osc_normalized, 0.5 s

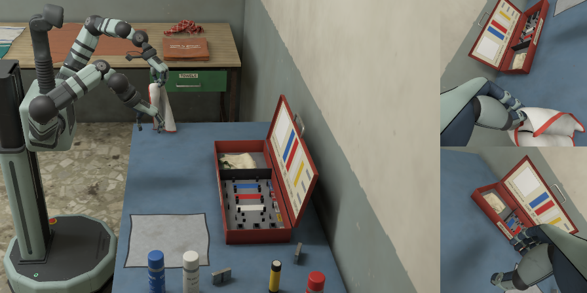R 463 -316 240, 0 0 -100, 100 -1 0, 52, tips 12 7 105, 18 72 105, 3 72 106, -11 72 102. L 491 67 233, 0 0 -100, -83 55 0, 0, tips 12 -32 105, 17 -42 106, 3 -41 105, -11 -39 102. Base. Camera 546 -1924 1132, 9 85 -52, 100 -9 3

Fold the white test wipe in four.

[0.000, 0.000, 0.000, 0.000, 0.000, 0.000, -0.30, 0.000, 0.000, 0.000, 0.000, 0.000, 0.000, 0.000, 0.000, 0.000, 0.000, 0.000, 0.000, -0.001, 0.083, 0.088, 0.005, -0.003, 0.391, 1.00, 0.000, 0.000, 0.000, 0.000, 0.000, 0.000, 0.000, 0.000, 0.000, 0.000, 0.000, 0.000, 0.000, 0.000, 0.000]
